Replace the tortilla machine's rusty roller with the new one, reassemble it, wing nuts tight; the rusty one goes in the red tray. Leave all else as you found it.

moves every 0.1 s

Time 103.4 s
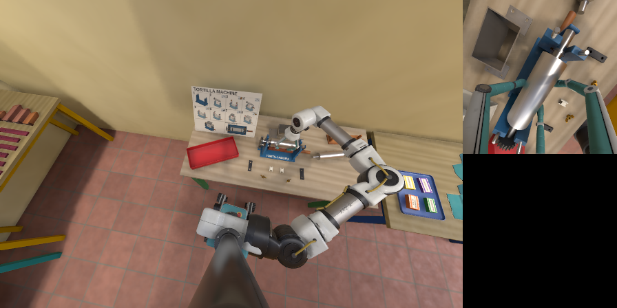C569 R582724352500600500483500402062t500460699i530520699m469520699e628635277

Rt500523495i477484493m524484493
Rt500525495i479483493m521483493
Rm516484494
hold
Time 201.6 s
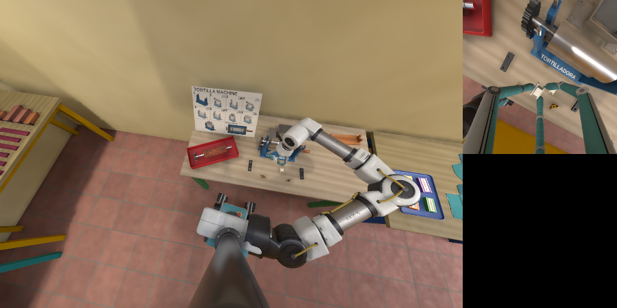C569 R566715328500600501599500487027t500479699i518510700m484510699e632631269

R490450530500498500500
R488456537500497500500
R486464544
R485474549500497499500e474488533
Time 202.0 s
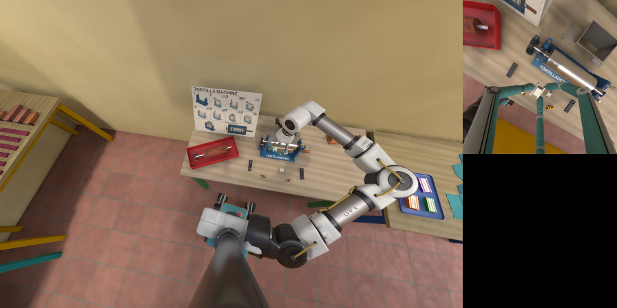C569 R563702340500600500599500489027t500479699i518511699m484510699e626625275

R484484553e471491536
R485497551500497499500
R486510546
R489522534501498500500
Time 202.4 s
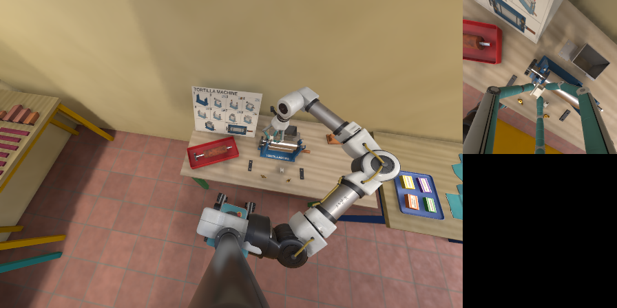C569 R559701356500600499600500492027t500479699i518511699m484510699e617623287

R494527520
R497525508
R499519502
R499513499
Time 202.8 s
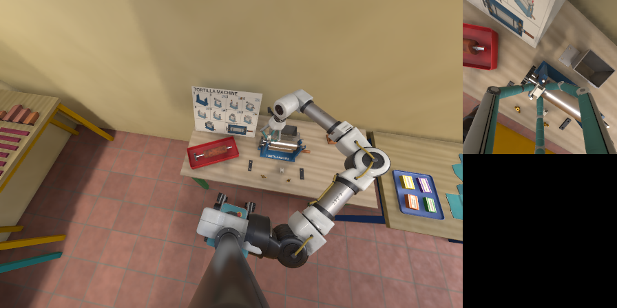C569 R559709359500600500600500493027t500479699i518511699m484510699e615627291

hold
hold
hold
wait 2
R498500499
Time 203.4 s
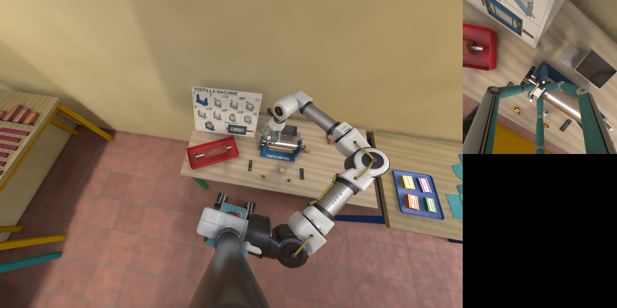C569 R559711359500600501600500493027t500479699i518511699m484510699e615628291

R498502499499501500500
R498504500
R498505500
R498506500
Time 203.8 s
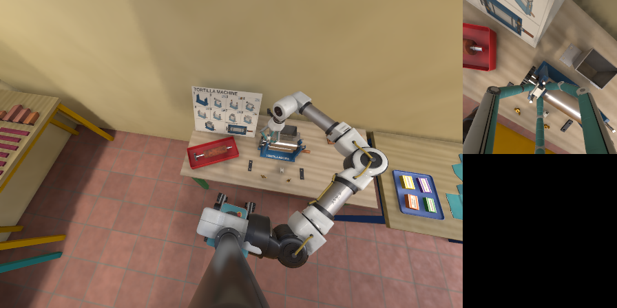C569 R558712359500600500600500492027t500479699i518511699m484510699e615629292

R498506499
R498507499
R498507499
R498507499
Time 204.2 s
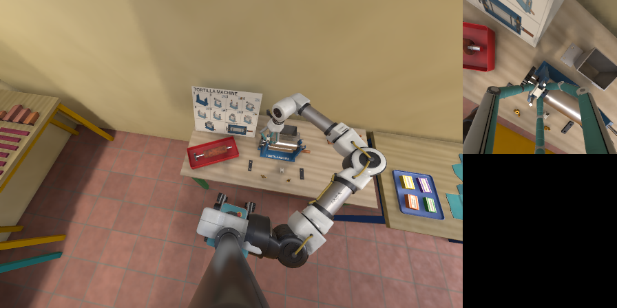C569 R558715359500600500600500492027t500479699i518511699m484510699e615630292

R498506499i500499500m500498500
R498506499
R498505500
hold
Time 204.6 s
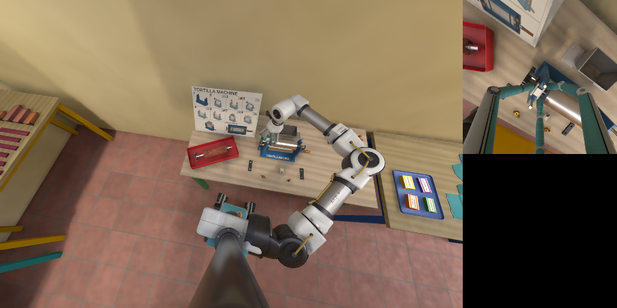C569 R558717359500600500600500492027t500480699i518511699m484509699e615631292

hold
hold
Rm501498500
hold
hold
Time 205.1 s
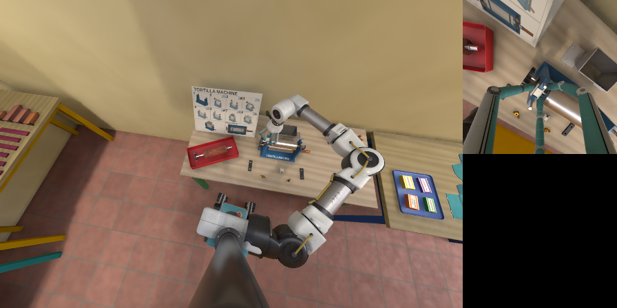C569 R558717359500600500600500492027t500480699i518511699m484510700e615632293

Rm501499500
Rt500499500i501500500m499500500
Ri501501500m499501500
Rt500498500i502501500m498501500
Rt500497500i502501500m497501500
Rt500497500m497501500
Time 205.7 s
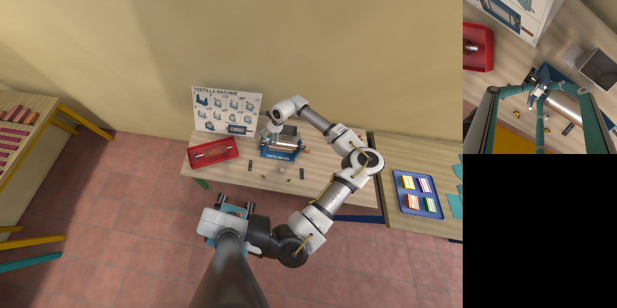C569 R558717359500600500600500492030t500478699i520512699m483510700e615632293

Rt500497500
Rt500497500m498502500
Rt500496501m498502500
Rt500496501
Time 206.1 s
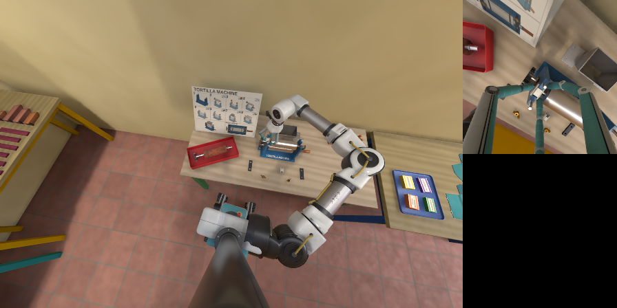C569 R558717359500600500600500492033t500478699i521512699m480511699e615632293

hold
Rt500496501m499502500
Rt500495501
Rm500503500
hold
R498494499t500494501
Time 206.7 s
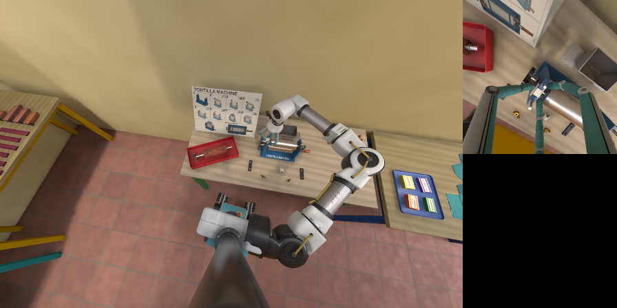C569 R558717359500600500600500492034t500477699i521512699m479511699e615632293

R498487499
R498477499
R498469499t500494501i501501500m500503501e500486495
R504466491500507500500t500497500i503502500m496502500e505483488
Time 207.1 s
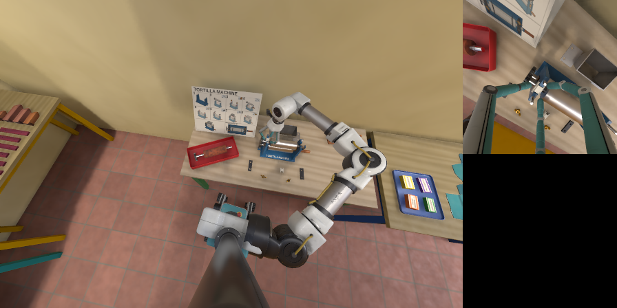C569 R558712359500600500600500492039t500471700i521512699m480514699e615629292

R512466480500516500500t500500499i503502500m496501500
R521473465500523500500
R528482453500526500500
R532492446500527500500
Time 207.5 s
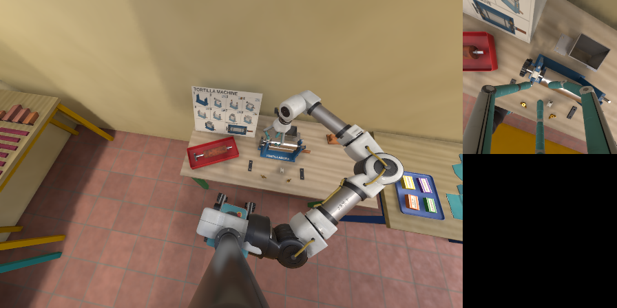C569 R563703351500600500596500472043t500471699i524514700m476515699e621624283

R534499443499528500500
R533508444499530500500
R531517446499533500500e531512447
R528529452499535500500e526516453
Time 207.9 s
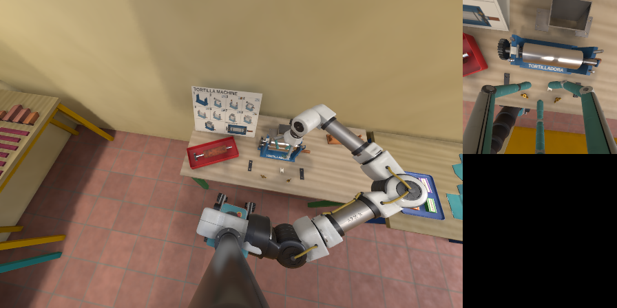C569 R574704334500600500582501443043t500471699i524514700m476515699e632626266

R524540459499535500500e521518460
R518550467499534499500
R513558475499532499500
R508561483500529499500
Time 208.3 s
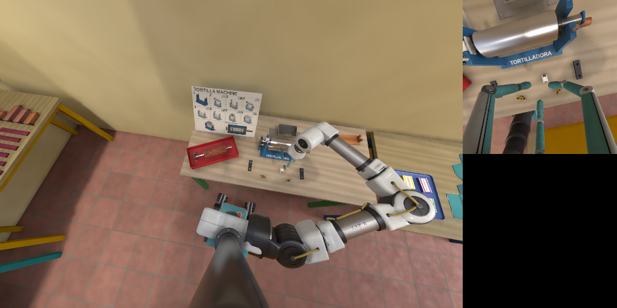C569 R581719323500600500556500417043t500471699i524514700m476515699e637632256

R504561489500526500500
R502556494500520500500
R500548497e501517506
R500536498
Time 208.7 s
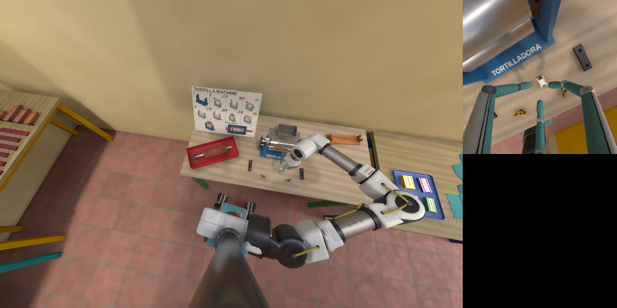C569 R582737320500600499534499406043t500471699i524514700m476515699e638639257

R499524499
R499514499
hold
hold
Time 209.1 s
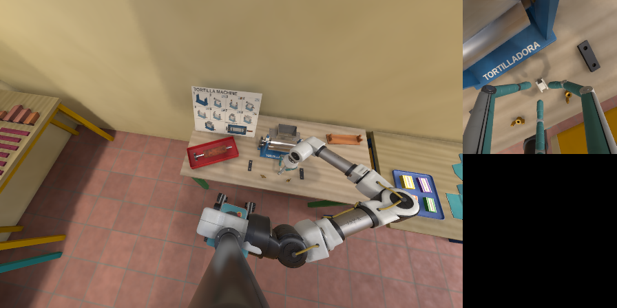C569 R582744320500600499533500405043t500471699i524514700m476515699e638641258

hold
hold
R499504500
R499509500
R499514500
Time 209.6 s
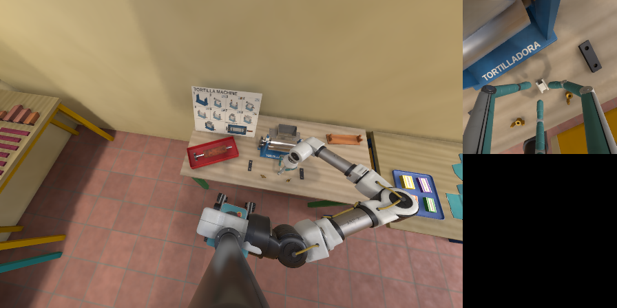C569 R583746320500600500533500406043t500471699i524514700m476515699e638642259

R499516500
R499514499
R499512499
R499507499
